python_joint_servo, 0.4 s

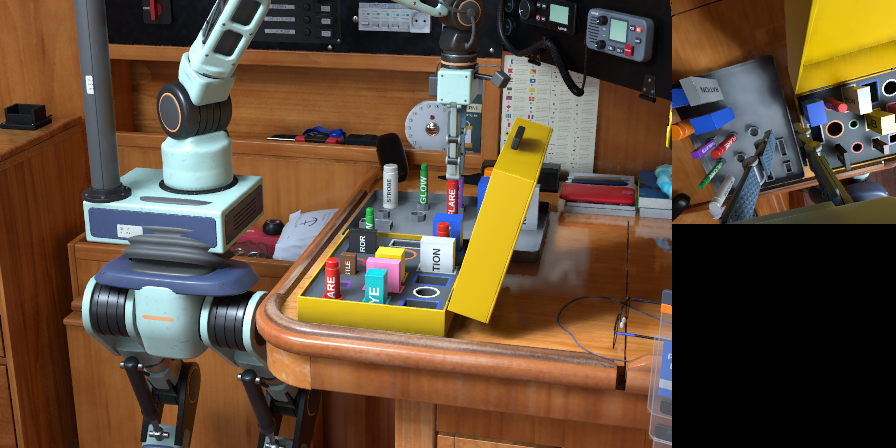R joints -56 -34 -120 98 -32 67 35, 111 -476 177, -1 0 -100, -100 0 1, 33. Torso joints 284. Base. Camera -1704 -760 720, 91 26 -34, 27 -96 -1
arm.servo_j([-0.981, -0.589, -2.092, 1.716, -0.556, 1.172, 0.613])
arm.gripper.move(0.033)
torso.move(0.284)
base.move(0.000, 0.000, 0.000)

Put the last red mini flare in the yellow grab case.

arm.servo_j([-1.185, -0.612, -2.106, 1.689, -0.567, 1.174, 0.796])
